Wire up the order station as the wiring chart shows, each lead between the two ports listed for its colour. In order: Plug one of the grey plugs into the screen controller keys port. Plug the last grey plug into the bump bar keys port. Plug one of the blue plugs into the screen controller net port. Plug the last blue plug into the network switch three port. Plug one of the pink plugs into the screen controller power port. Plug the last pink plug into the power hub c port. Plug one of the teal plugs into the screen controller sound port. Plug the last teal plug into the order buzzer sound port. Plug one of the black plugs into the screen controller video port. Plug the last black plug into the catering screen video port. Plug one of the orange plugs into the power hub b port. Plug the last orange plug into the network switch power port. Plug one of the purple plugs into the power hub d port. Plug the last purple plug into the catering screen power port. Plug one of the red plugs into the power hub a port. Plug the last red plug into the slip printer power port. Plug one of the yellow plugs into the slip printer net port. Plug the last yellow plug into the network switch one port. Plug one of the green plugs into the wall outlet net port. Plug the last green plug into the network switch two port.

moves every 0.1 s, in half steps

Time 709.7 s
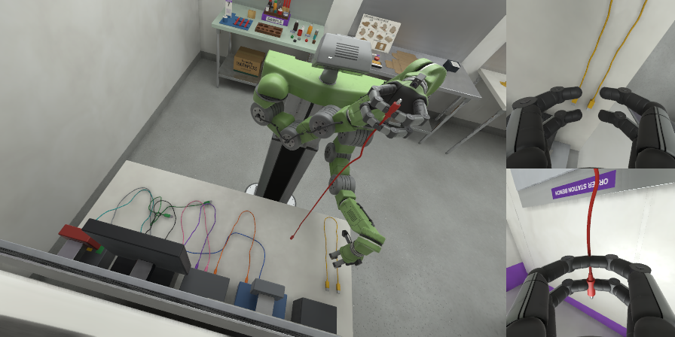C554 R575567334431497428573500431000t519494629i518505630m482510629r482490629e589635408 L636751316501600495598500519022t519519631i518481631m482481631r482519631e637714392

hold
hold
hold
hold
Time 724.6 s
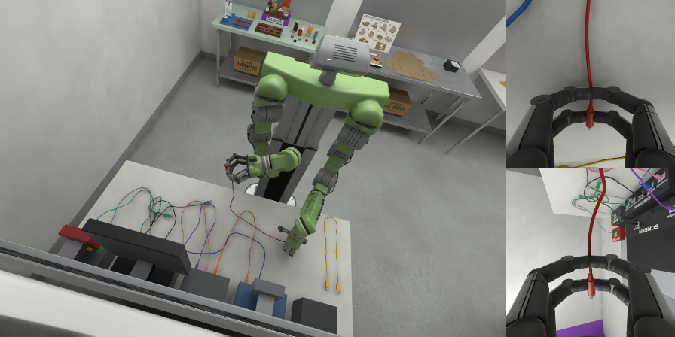C554 R504692383407537493507500400000t519494629i518505630m482510629r482490629e551735425 L587774338502600498550501587000t520506629i518497629m482489629r482510629e624727405

R559506458501468492500 L549450491495556491500
R566506451501462490500 L566452489491576489500
R566506451501460488500 L572454488489584491500
R566508451503462488500 L572454488487584490500
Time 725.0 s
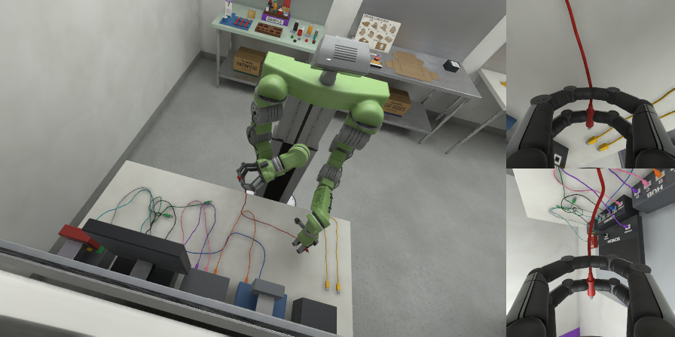C554 R518694372415544470533500406000t519494629i518505630m482510629r482490629e555734425 L601765335504599489588502548000t519505629i518496629m482489629r482510629e629722409

R566508449503462490500 L572454486487584492500
R564506449503460490500e510498497 L568452487487584494500e525494527
R564506449505460491500e513492491 L562448487486584496500
R562506449507462491500e509494495 L550434485480566498500r500468473e517510514
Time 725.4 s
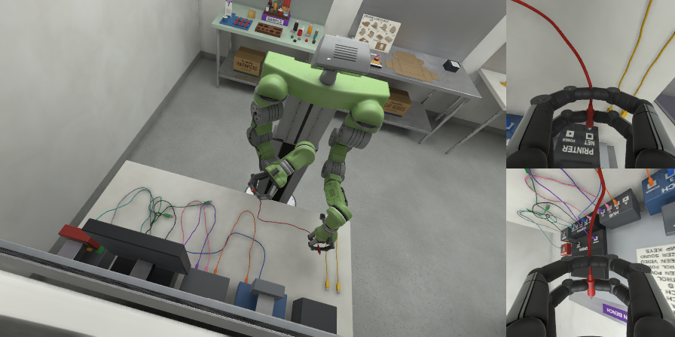C554 R533695360430551450558500419000t519494629i518505630m482510629r482490629e559732423 L615754332497597477599501490000t519505629i518496629m482489629r482510629e635720415

R564506449507462491500e504492498 L538412486470538501500e513514513
R562508449507460491500 L522394486461512504500
R562506451507460491500 L508382487459496507500
R562506451507462493500 L498382486461492508500
